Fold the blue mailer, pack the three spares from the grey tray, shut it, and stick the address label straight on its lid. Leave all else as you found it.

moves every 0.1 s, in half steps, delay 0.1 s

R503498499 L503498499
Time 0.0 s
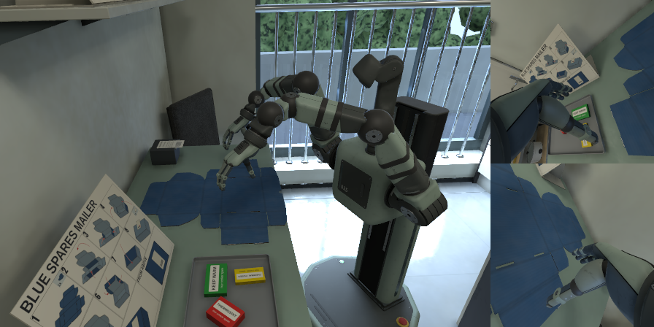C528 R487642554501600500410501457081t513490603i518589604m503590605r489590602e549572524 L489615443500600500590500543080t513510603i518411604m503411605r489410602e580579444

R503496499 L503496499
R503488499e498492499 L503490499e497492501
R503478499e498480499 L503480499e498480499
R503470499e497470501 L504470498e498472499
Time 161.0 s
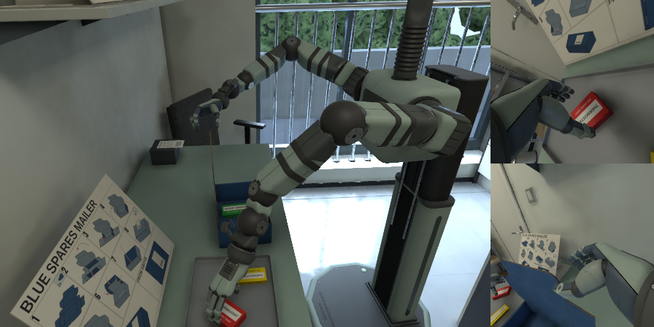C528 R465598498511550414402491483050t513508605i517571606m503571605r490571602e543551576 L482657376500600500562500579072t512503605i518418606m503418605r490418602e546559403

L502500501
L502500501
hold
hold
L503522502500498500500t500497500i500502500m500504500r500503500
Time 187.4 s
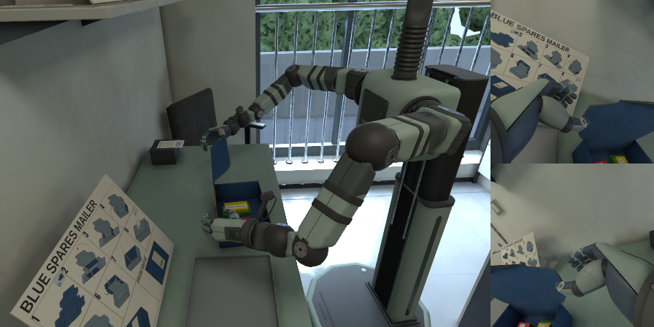C528 R466625516495525403400500505038t512514604i517564606m504565605r490565602e549581589 L478624416472526592596500529039t513486605i518435605m504435605r489435602e555564386

R501508455t500504500i500494500m500495500r500495500e479516477 L490510541t500496500m500505500r500505500
R499510457t500504500i500494500m500495500r500495500 L490510541t500496500i500504500r500505500
R502506471t500504500i500494500m500495500r500495500 L494508527t500495500i500504500m500505500r500505500
Rt500504500i500494500m500495500r500495500 Li500504500m500505500r500505500
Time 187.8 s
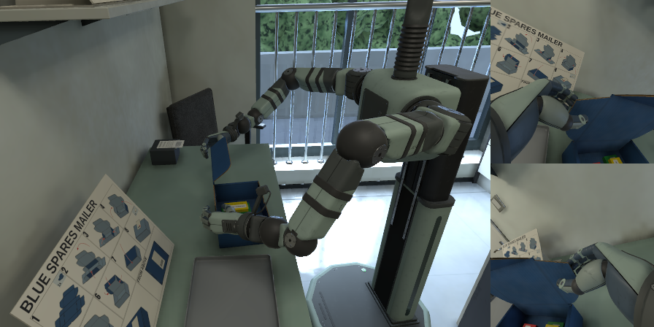C528 R466627506495525403400500505027t512519604i517558606m504559605r490559602e545583585 L475626425472526592596500529029t513481605i518440605m504441605r489441602e552565390

R502498497t500504500i500494500m500495500r500495500 L503498502t500495499i500504500r500505500
R503498499t500504500i500494500m500495500r500495500 Lt500495499i500504500m500505500r500505500
Rt500504500i500494500m500495500r500495500 Lt500496500i500504500m500505500r500505500
Rt500504500i500493500m500495500r500495500 Li500504500r500505500
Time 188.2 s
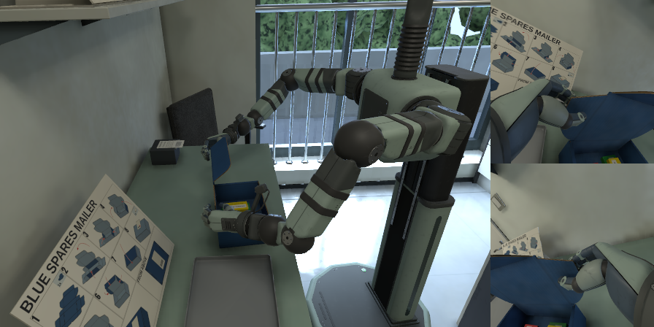C528 R466628505495525403400500505016t513523605i517551606m504553605r490553602e545583585 L475627427472526592596500529018t513476604i518444605m504446605r489447602e551565391

Rt500505500i500493500m500495500r500495500 Lt500497500i500504500m500505500r500505500
Rt500505500i500494499m500495500r500495500 Lt500496500i500504500m500505500r500505500
Rt500505500m500495500r500495500 Lt500495500i500504500m500505500r500505500
Rt500505500m500495500r500495500 Li500504500m500505500r500505500
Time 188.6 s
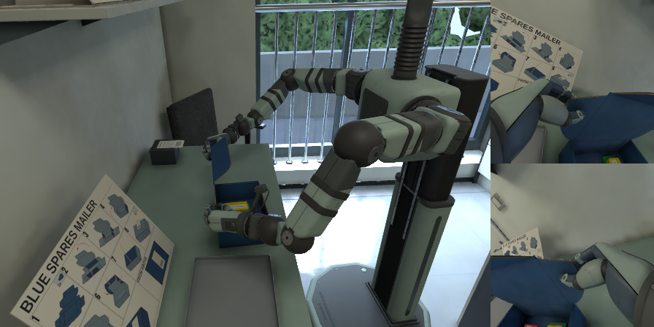C528 R466628505495526403400500505005t513528605i517544606m504547605r490547602e545583585 L475627427472526592596500529010t513473604i518449605m504451605r489453602e551565391

R508498498500514500500t500504499i500497499m500500499r500494500 L507498500502484501500t500495500i500504500m500505500e497490508
R516500498500534500500t502515494i499491496m500498498r500494500 L515500503502464501500t499500500i500504500r500501500
R520500499499546502500t503526488i498485493m500495497r501496498 L520500506502454501500i500504500
R523502498497550501500t504530484i498482491m500493496r501494497 L522502507502450501500i500505500m500500499
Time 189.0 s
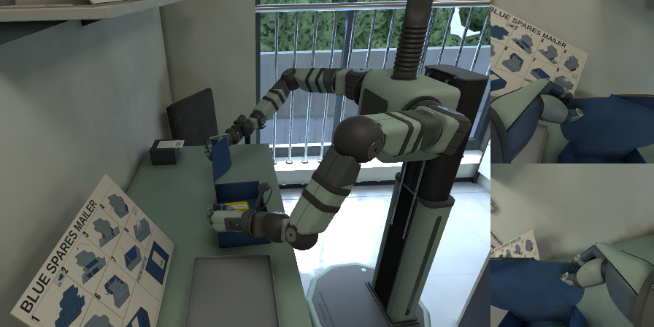C528 R467628505484526405401500517001t513529605i517541605m504544604r489543603e546583586 L475627426460525588591500541003t513470605i518454605m504456606r489455603e551562392

R525502495497552501500t504529485r502492496 L524502511502450501500t501489497i500503499m500503499r501503499
R530502494498552503500t504529485i497482490r501494497 L529504514502450501500t503477492i499508496m500506497r501505498
R535504490498548503500 L534504517502452501500t504468485i499513492m501510495r501507497
R538504486496546502500m501495498r501494497e469560444 L536506521502454501500t504470484i499514492r501508496e483514530
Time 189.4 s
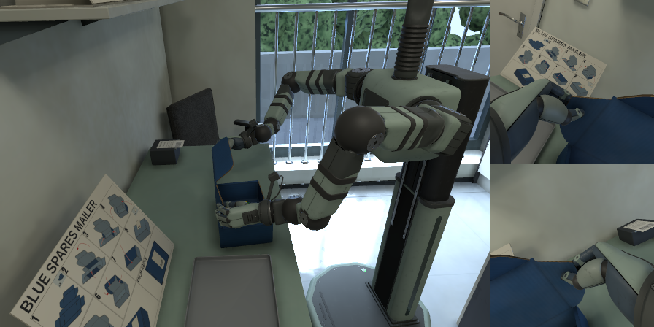C528 R471628505450524417414499551000t512530604i518540605m503542603r489542603e546587585 L479627428431523568570500571000t513469605i518457605m503456606r489454603e551559394

R534504484496536502500e473564439 L530506520501464503500m501512494r502509496
R524506485497524501500e478554445 L522506517502478501500t504471485r502509496
R518506483499514502500e487548454 L517506514503486502500
R523506465497506501500e510578459 L515508514503488502500r501508496
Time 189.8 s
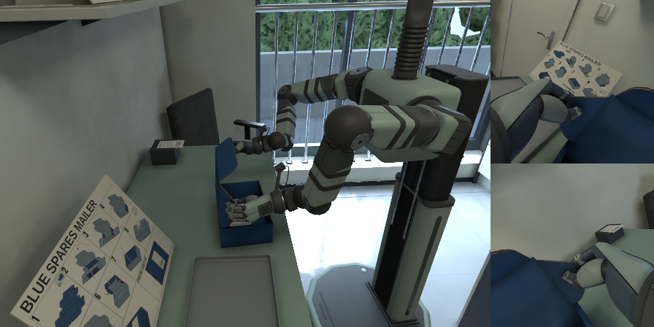C528 R477628503430521432431500572000t513531604i518540605m504542604r489543603e541599574 L484627431415522548549501587000t512467604i516457604m501456606r489454603e547561399

R522504466497506501500e544616464 L512508515502488501500
R516504486499514502500e573636461 L514508516503488499500
R519506486500518504500e591646430 L516510527504484500500i500513494m503511494r501505498
R524510475500520504500e593634401 L518510538503482502500
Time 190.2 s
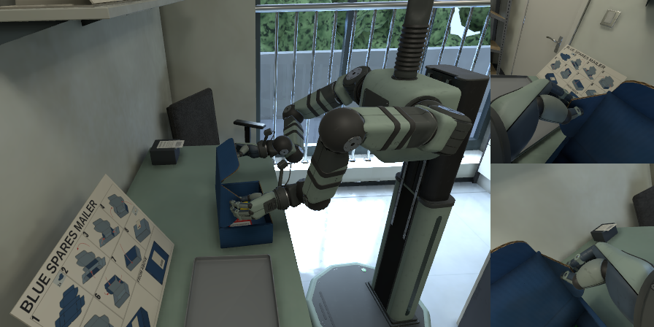C528 R480629500425520437436501577000t513531604i518541605m504541604r489541602e549620567 L487628433410520540541501591000t513468604i516458604m501457606r490456602e545564403

R523512465498520506500e577596393 L514510545504484505500
R516510460498514506500e552556409 L505508544505490508500
R510508466e528526446 L500506536504496505500
Lt502471484i499516492m500512494r500503499
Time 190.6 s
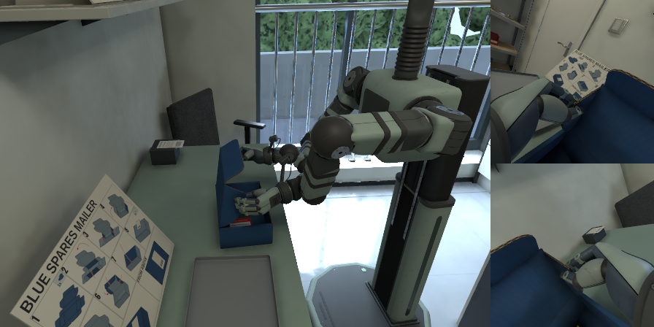C528 R484630496415516450449500586000t514532604i518543606m504544604r489541602e564640548 L490629439405516527528501596000t515467604i517456605m504455606r490457602e542570409

hold
hold
hold
hold
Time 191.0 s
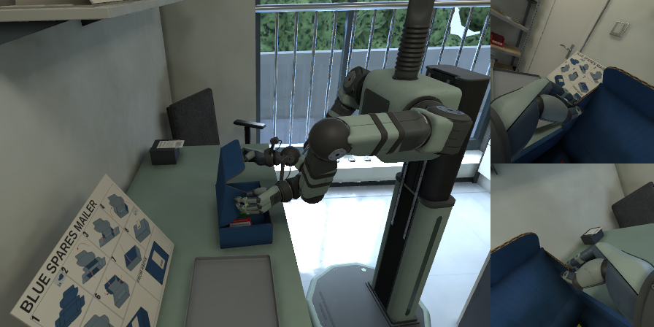C528 R484630496414515451451500587000t514532604i519544606m504544605r489541602e566641545 L490629440404515524525502597000t514466604i517454605m500454607r489457602e542571410

R514512478499494502500e519510496 L507512519504510500500
R527522480498494503500e538520493 L519520519505508503500
R532526480e547522494 L526524519504508505500
R531528482499492502500e549520498 L524528518505508503500
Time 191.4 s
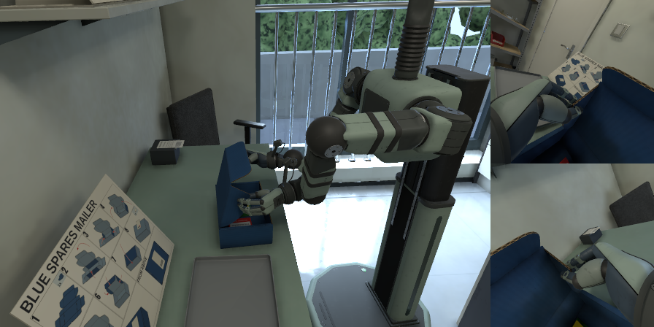C528 R487632496413513452452500588000t514532603i519545606m504545605r489542603e569643544 L493631440404513524525502597000t513465604i517454605m500453607r489456603e541571414

R530530484499492502500e549518501 L525530516
R529534485e548516503 L523532515504508500500t503473486r501506497
R525536487500490500500i496476488m500490494e546512506 L520534513
R522536488500490500500e544508509 L518534512504510498500
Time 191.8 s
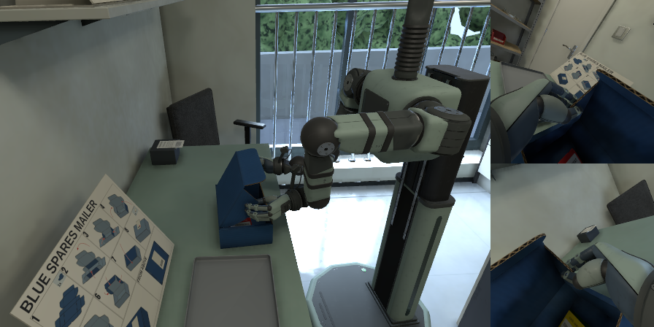C528 R492638496413510452452500588000t513533603i519546607m504546606r489543603e580647544 L498637441404509525525502597000t513465603i517453605m500453607r489456603e540575421

R521538490500490500500e533506515 L518536509504510498500
R518540490500490500500e521502519 L516538508504510500500
R517540492500490500500 L513540509
R513538494498490499500 L510536507504508498500
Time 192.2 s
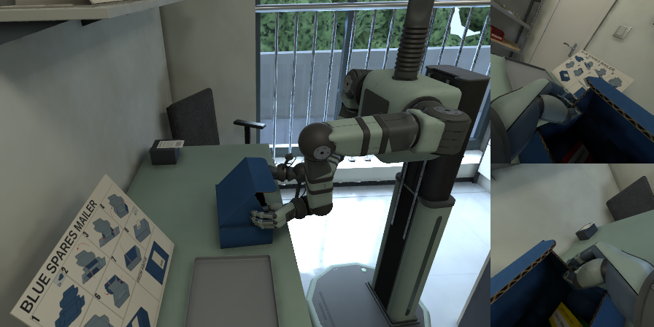C528 R496644497413508450450499587000t513533603i519546607m505547606r489543603e587649545 L502643441404507527527502596000t512465603i518453605m500453608r489455603e539580426

R510526492 L507526504
hold
L503512507
Rt505526487r501494497
L503510507t503479490i499514494m503512494r501504498
L502502504502504497500t501493497i500505498m502504498r500502499e501498491
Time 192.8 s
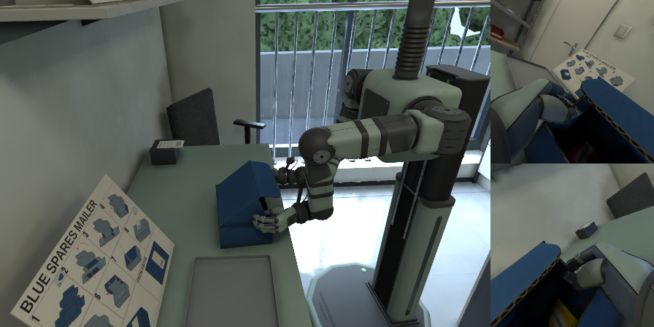C528 R497647497414506449449499586000t512533603i519546607m505546606r490544603e588649547 L502646441404506528528502596000t513465604i518454605m500453607r489456603e539584427

L503494499500500500500t500501500i500499500m500499500r500499500e500494486
L503494499e499492487
Li499499500m499499500r500499500
Lt501500500i500499500m500499500r500499500
